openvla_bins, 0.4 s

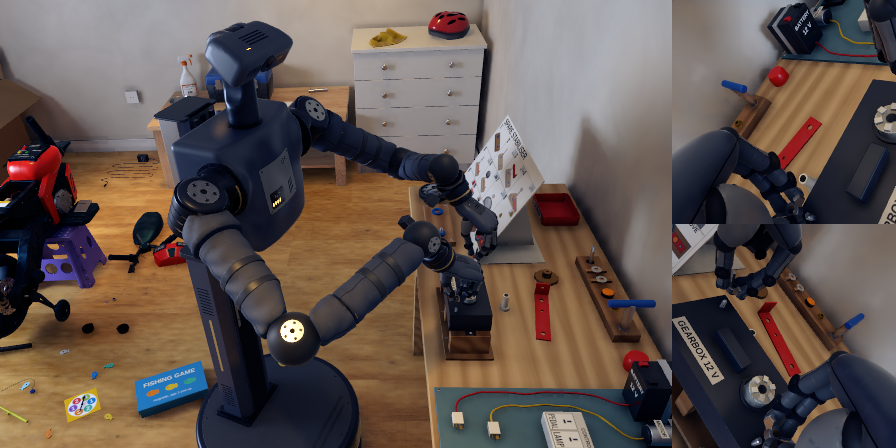R 267 157 1228, 5 83 56, 93 -25 28, 5, tips 15 35 124, 24 57 125, 6 54 126, -10 42 56, -22 42 51. L 340 68 1355, 5 83 55, -83 -27 48, 6, tips 15 -35 125, 24 -56 125, 6 -56 125, -10 -42 58, -21 -41 53. Base. Camera 990, -6 -83 -56

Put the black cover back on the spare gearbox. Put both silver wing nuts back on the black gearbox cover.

126 136 134 128 128 128 0 128 128 128 128 128 128 128 128 128 128 128 128 128 128 128 126 135 133 128 128 128 0 128 128 128 128 128 128 128 128 128 128 128 128 128 128 128 128 128 128
